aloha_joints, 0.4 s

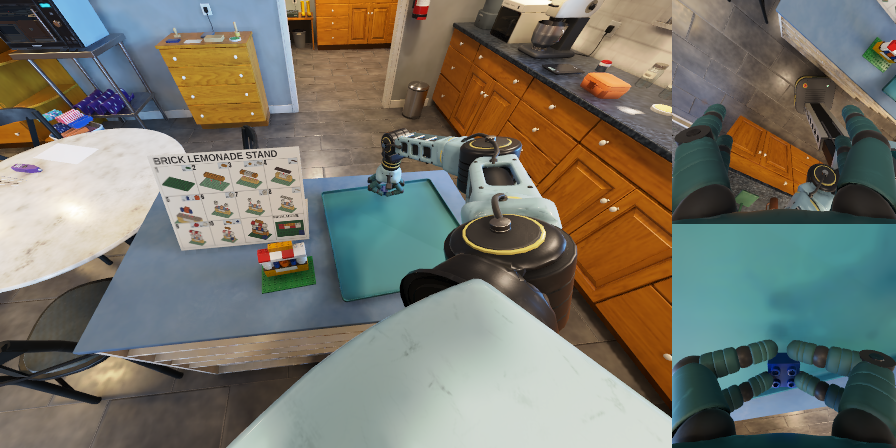R joints 58 70 -79 56 -88 67 125, 444 -584 42, 1 -1 -100, 77 64 0, 7, tips 19 -13 106, 19 10 105, -19 18 109, -19 -18 109. L joints 2 136 27 86 139 -113 108, 355 352 565, 0 0 -100, 0 -100 0, 112, tips 19 66 131, 19 -66 131, -19 -66 131, -19 66 131. Torso joints 802. Base. Head -41 52. Camera 110 -51 645, 46 -40 -79, -66 -75 0
[0.034, 2.367, 0.475, 1.505, 2.421, -1.979, 1.881, 1.00, 0.019, 0.066, 0.131, 0.019, -0.066, 0.131, -0.019, -0.066, 0.131, -0.019, 0.066, 0.131, 1.007, 1.214, -1.387, 0.981, -1.541, 1.166, 2.187, 0.06, 0.019, -0.013, 0.106, 0.019, 0.010, 0.105, -0.019, 0.018, 0.109, -0.019, -0.018, 0.109, 0.802, 0.000, 0.000, 0.000, -0.722, 0.915]

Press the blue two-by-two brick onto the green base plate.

[0.030, 2.369, 0.475, 1.502, 2.421, -1.977, 1.880, 1.00, 0.019, 0.066, 0.131, 0.019, -0.066, 0.131, -0.019, -0.066, 0.131, -0.019, 0.066, 0.131, 1.027, 1.513, -1.368, 1.498, -1.576, 1.231, 2.426, 0.06, 0.019, -0.013, 0.106, 0.019, 0.010, 0.105, -0.019, 0.010, 0.103, -0.019, -0.011, 0.103, 0.802, 0.000, 0.000, 0.000, -0.719, 0.915]
